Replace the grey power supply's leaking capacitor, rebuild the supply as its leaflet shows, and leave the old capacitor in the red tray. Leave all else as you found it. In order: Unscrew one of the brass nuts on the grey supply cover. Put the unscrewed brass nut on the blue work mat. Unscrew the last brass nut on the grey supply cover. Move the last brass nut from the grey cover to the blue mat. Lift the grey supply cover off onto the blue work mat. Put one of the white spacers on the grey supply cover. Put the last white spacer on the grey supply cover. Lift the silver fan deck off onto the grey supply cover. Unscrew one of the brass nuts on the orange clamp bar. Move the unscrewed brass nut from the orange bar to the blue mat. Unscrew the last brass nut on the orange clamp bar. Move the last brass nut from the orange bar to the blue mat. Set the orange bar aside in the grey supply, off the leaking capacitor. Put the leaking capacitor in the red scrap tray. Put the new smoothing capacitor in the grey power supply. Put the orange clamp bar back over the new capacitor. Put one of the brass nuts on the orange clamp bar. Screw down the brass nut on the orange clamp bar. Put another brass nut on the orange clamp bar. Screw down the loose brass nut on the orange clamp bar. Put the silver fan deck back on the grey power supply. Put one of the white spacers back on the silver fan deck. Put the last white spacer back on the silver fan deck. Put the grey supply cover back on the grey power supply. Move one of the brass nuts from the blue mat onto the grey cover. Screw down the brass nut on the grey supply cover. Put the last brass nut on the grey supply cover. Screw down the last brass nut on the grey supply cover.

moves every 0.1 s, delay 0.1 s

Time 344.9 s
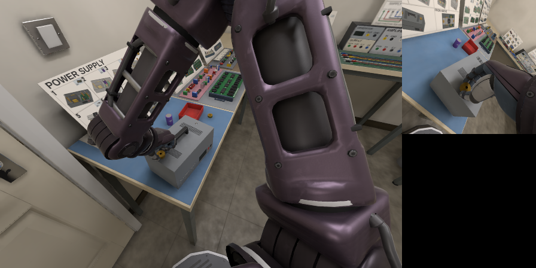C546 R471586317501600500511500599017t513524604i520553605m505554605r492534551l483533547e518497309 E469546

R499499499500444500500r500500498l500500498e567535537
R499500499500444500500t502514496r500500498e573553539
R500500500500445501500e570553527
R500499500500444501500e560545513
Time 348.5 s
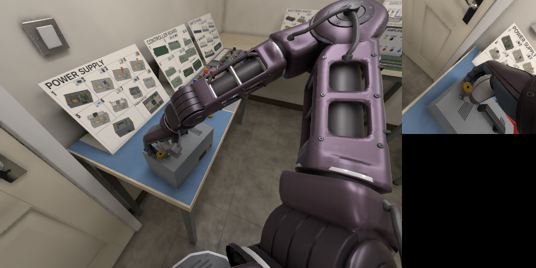C546 R471586317501600500411501545026t512520605i520559605m505558605r491535553l482533548e551518323 E469546

R497499499500558501500l500500501e447477498
R498500498500560500500r500500501l500500501e433458482
R499499499500560499500e426447465
R500499500501561499500r500499501e428453457
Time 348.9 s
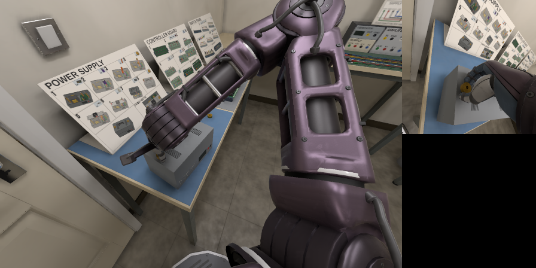C546 R471586317500600499468501595025t512520605i520559605m505558605r491534555l482533549e528505317 E469546

R500499500501561499500e439472463
R500500500501560499500e450489473
R500500500500560500500e458496478
R499499499500560500500e462498478
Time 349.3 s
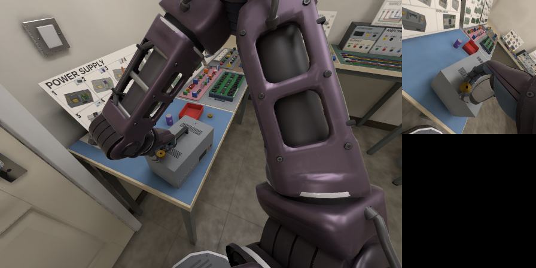C546 R471586317500600500548500588025t512520605i520559605m505558605r491534556l482533550e507497306 E469546

R499499499500554500500
R498499498500534500500e484504495
R500500499500514500500
hold
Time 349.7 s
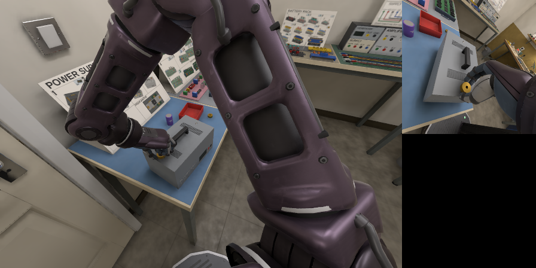C546 R471586317500600500589500545025t512520605i520559605m505558605r491534556l482533550e500498302 E469546

hold
Rt500503499i500499500m500499500
R500500499500499499500t500507499i500495500m500495500
R500500499500498500500t500506500
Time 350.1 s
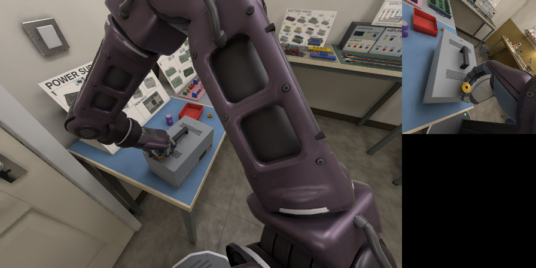C546 R471586317500600500590500544024t512522605i520558605m505558605r491534556l482533550e500498302 E469546

R499499499500498500500t500499500i500495500m500495500
R500499499t500501500i500499500m500499500
R500500499500499500500t501506498i499498499m500497499r500500499
R499500499500496500500t501513497i499496499m500495498r500500498l501500498
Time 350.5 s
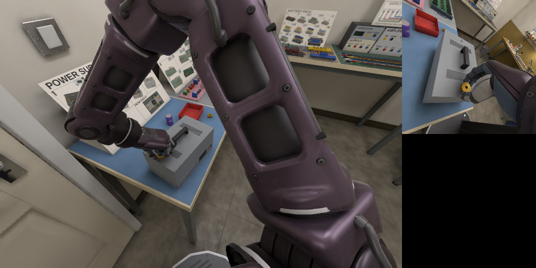C546 R471586317500600500589500546020t512522605i520555606m505555606r491534556l482533550e500498302 E469546

R499500499500486500500t501516495i499494498m500494497r500500497
R500499499500475500500
R500499499500461500500i499492498m500493497r500500498l501500498
R500499500500451500500r500500498
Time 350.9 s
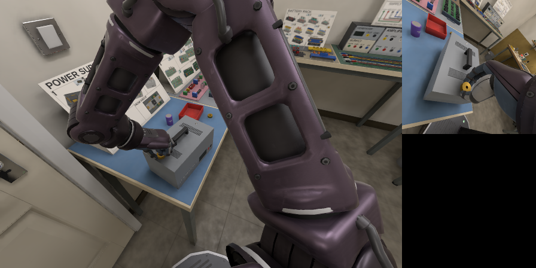C546 R471586317500600500576500565017t513525604i520554605m505554605r492533553l482533548e503496302 E469546

R500499499500445500500i499493498r500500498l500500498e533496512
R500499499500443500500e544505524
R500500500500443501500r500500498l500500498e551511529
R499500499500444501500e558520532
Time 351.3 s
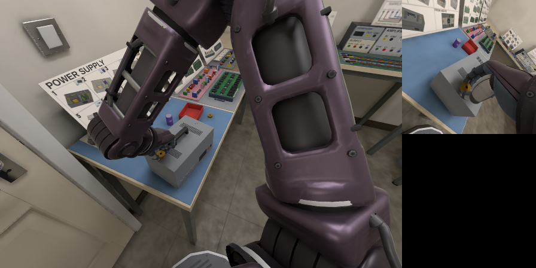C546 R471586317501600500521500598017t513525604i520554605m505554605r492533551l482533546e513495306 E469546

R499499499500444501500e566534536
R499499499500444500500r500501498l500501499e573551537
R499499499501444500500e570556529
R499500500501445500500
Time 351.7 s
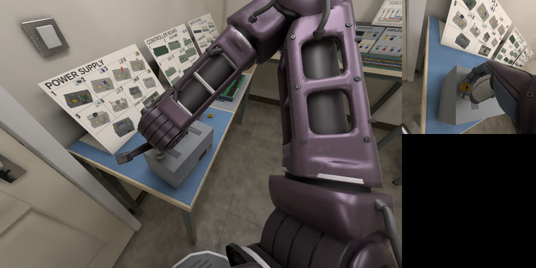C546 R471586317501600499439501579017t512525604i520554605m505554605r492534549l482534544e544513322 E469546

R499499499500448501500
R499500499500453500500
R499500499500456500500r500501499l500501499e518515501
R499499500501457501500e513526506
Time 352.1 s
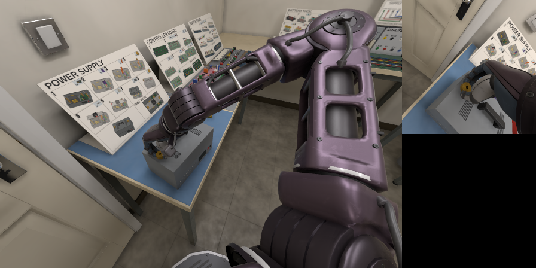C546 R471586317501600500403501523017t512525604i520554605m505554605r492534548l482534544e556521323 E469546

R499499500500457501500
R499500499500455500500
R499500499500450500500
R499500499500446500500t500514496r499501499
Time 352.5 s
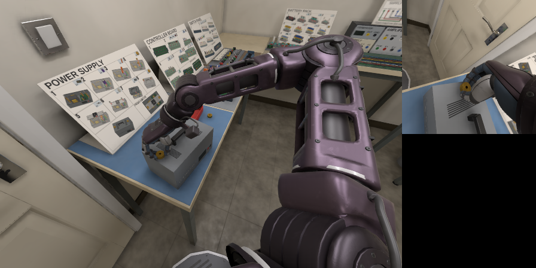C546 R471586317501600500406500465017t513524604i520554605m505554605r492535547l482535543e555532327 E469546

R499500499500443500500e468517513
R499500498500442500500
R499500498501442500500e455498507
R499500498500456500500e462492503
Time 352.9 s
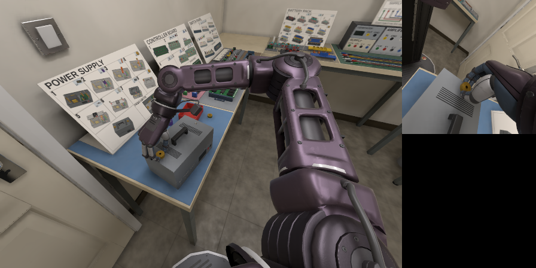C546 R471586317499600499456499410017t513524604i520554605m505554605r491536547l482535543e541537331 E469546

R500499498501476499500
hold
hold
hold
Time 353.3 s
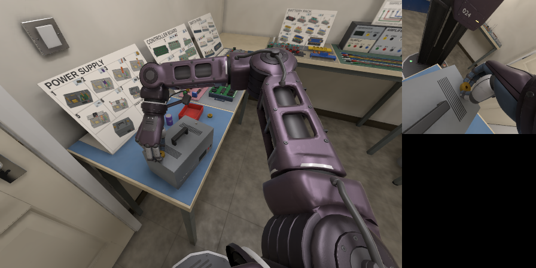C546 R471586317499600500484499401017t513524604i520554605m505554605r491536547l482535543e536535331 E469546

hold
hold
hold
hold
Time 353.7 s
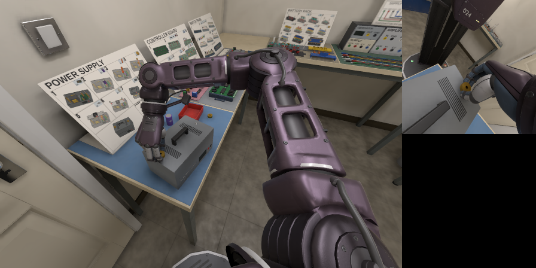C546 R471586317500600500485500401017t513524604i520554605m505554605r491536547l482535543e536535331 E469546

R500499498500502500500t499510498i499495499m500496499
R500499498500508500500t500503500i500499500m500499500
R500499498500526500500t500499500i500502500m500501500e522495497
R500500499500545500500t501497500i500504500m500503500
R500499499500556500500i500503500e543487489
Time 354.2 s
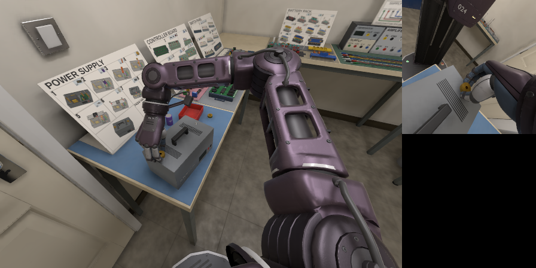C546 R471586317500600500470500405019t512523605i520554605m505554605r491536547l482535543e540534331 E469546

R500499499500558500500
R499499498500555500500
R499499498500552500500e518467482
R499499498500547501500
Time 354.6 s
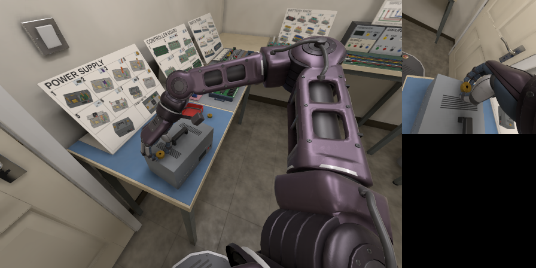C546 R471586317501600500413501452024t513521605i520557605m505557605r491536547l482535543e554528326 E469546

R499498498500540501500m500501500r500500501l500500501e497460482
R499499498499536500500r500498505l501498503e496477490
R500500498499537500500r500499504l500499503e499499500
R499500499500543500500t499500500i500501500r501498504l501498503e498518510
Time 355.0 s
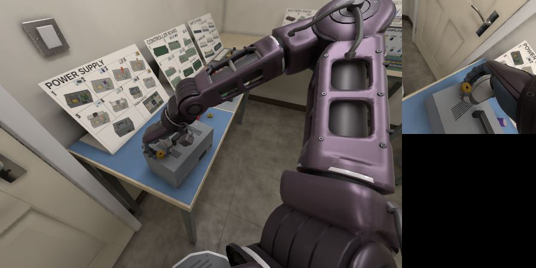C546 R471586317501600500401501513024t513521605i520557605m505558605r491534549l482534545e554514320 E469546

R499499501501549501500r501499503l501498502
R498499501501555501500r500499502l501499502
R497499500500558500500r500500502e449483502
R497499499500560500500l500500501e436467490
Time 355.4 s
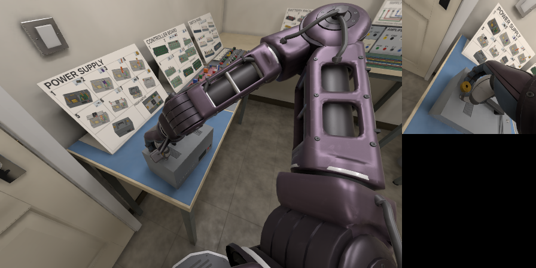C546 R471586317500600500431500572025t512521605i520558605m505558605r492533553l482532547e543515323 E469546

R498500499500560500500l500500501e428453473
R500500499501560499500r500500501l500500501e427449457
R500499499501560499500r500500501l500500501e435463457
R500498500501561500500r500500501l500500501e447483468
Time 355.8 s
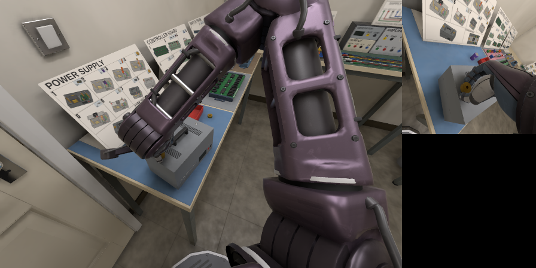C546 R471586317500600500504500600025t512521605i520558605m505558605r492533554l482532549e516498310 E469546

R500499500500560500500e457494476
R500500500500560500500e461497477
R499500499500557500500r500500501e469502484
R498499498500539500500
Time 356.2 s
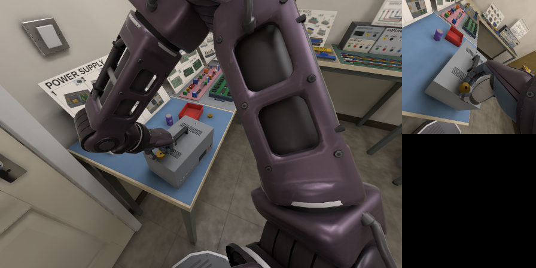C546 R471586317500600500576500565025t512520605i520558605m505558605r492533555l482532549e501497302 E469546

R499500498499517500500l500500501
hold
hold
hold
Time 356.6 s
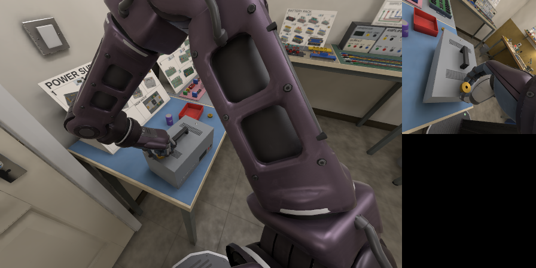C546 R471586317500600500590500544025t512520605i520558605m505558605r492533556l482532550e500498302 E469546

Rt500506500i500495500m500495500
R500499499500499499500
Ri500495500m500495500
R500500499500498500500t500502500i500499500m500499500
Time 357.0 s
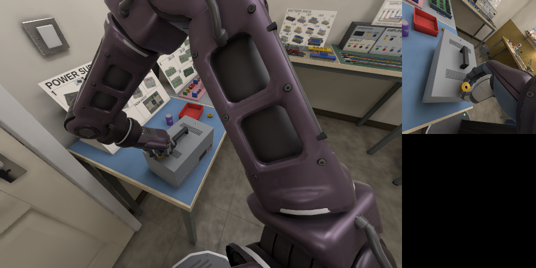C546 R471585317500600500589500545019t512523605i520555606m505555606r492533556l482532550e500498302 E469546

Rt501508498i499497499m500497499r500501499l500501499
R500500499500496500500t501513496i499494498m500495497r500500498l501500498
R499500499501487500500t502517495i499492498m500493497r500500497
R499499500501475500500l501500498
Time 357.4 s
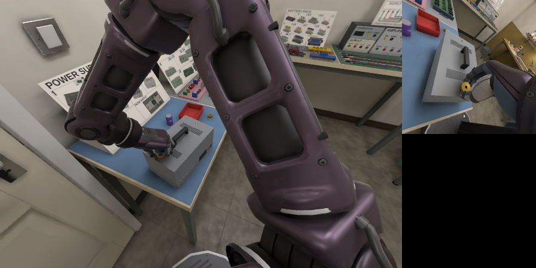C546 R471586317500600500585500552017t512524605i520555605m505554605r492534554l482533549e500497301 E469546

R500499500500461500500i499492498r500500498l501500498
R500500500500450500500r500500498
R500500500500444500500r500500498l500500498e535497514
R499499500500444500500e545507527
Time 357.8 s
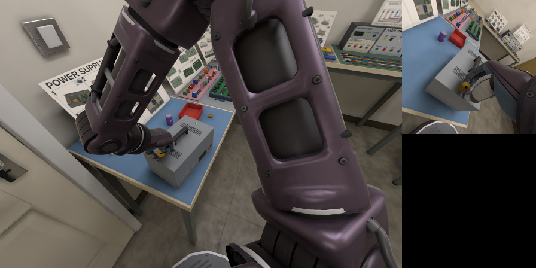C546 R471586317500600500548500588017t512525605i520554606m505553605r492533552l483533547e505495301 E469546

R499499500500444501500r500500498l500500498
R498500499500444501500e557520532
R498500498500444500500r500500498l500501498e567538539
R498500499500444500500e573553539
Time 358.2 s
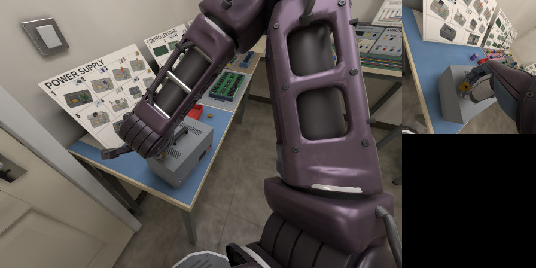C546 R471586317500600500473500596017t512525605i521555606m505554605r492533550l483533545e524498312 E469546

R499499499500444501500e570553526
R499499499500445501500i498491497m500493497r499501499l500501499e558541511
R499500498500448500500
R499500498500453500500
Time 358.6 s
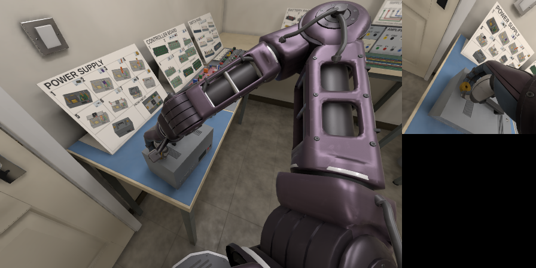C546 R471586317500600499414501551017t512525605i520555606m505554605r492534548l482534543e550517322 E469546

R499500498500456500500e516513500
R499499498500458501500r500501499l500501500e512525506
R499499498500458501500
R499500498500454500500
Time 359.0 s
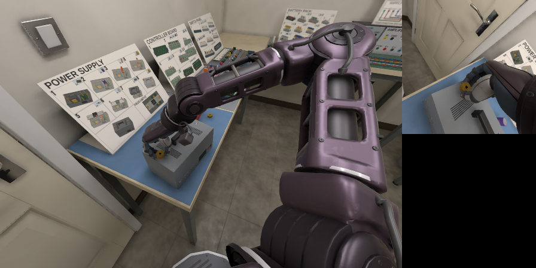C546 R471585317500600500400500495017t511525605i520555605m505554605r491535548l482535543e558523323 E469546

R499500498501450500500
R500500498500446500500
R500500497500444500500e467517513
R500500497500443500500
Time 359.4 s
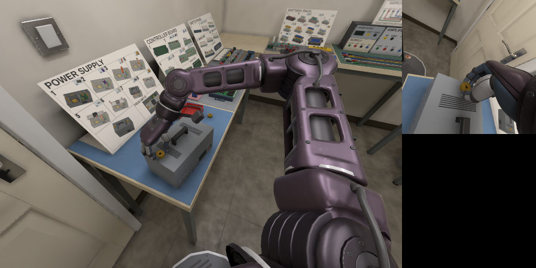C546 R471585317501600500432500427017t512525605i520555605m505554605r491535547l482535543e550535329 E469546

R500500497500443500500e455498507
R500500498500457500500e464489502
R501499498500478500500
R501499498501493500500
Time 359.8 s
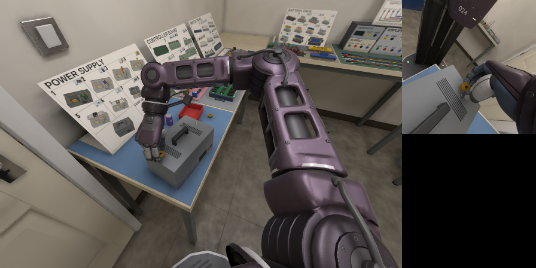C546 R471585317500600499484499401017t512524605i520554605m505553605r491535547l482535543e537534331 E469546

Ri499492498m500495499r500501499
hold
Rt502512497i499495499m500496499r500501500
R501500498501503499500t501503499i500498499m500499499r500499500
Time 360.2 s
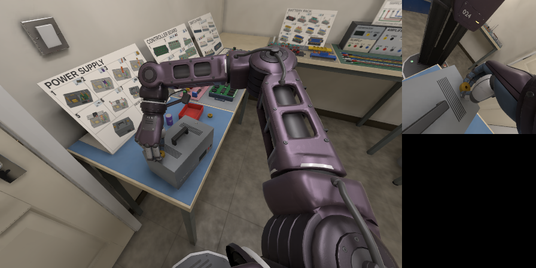C546 R471585317500600499485499401017t512524605i520554605m505553605r492536547l482535543e536534331 E469546

R501500499501510499500t500499500i500501500m500501499
R501500499501529500500t500497500i500504500m500503500r500499500
R501500499501548500500t500497500i500504500m500504500e539492493
R501499499501559500500
